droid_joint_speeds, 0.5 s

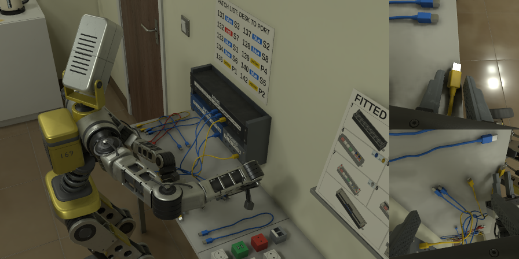R joints 102 80 -105 87 124 -83 -85, 413 -389 186, 2 53 -85, -100 3 0, 100. L joints 33 -4 -73 89 45 -59 149, 273 -242 19, -6 -70 -71, -97 22 -13, 28. Torso joints 376. Base. Camera -209 -1341 1245, 37 73 -57, 89 -45 0

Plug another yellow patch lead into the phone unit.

[0.00, 0.00, 0.00, 0.00, 0.00, 0.00, 0.00, 0.09, 0.00, 0.00, 0.00, 0.00, 0.00, 0.00, 0.00, 1.00, 0.000, 0.000, 0.000, 0.000]
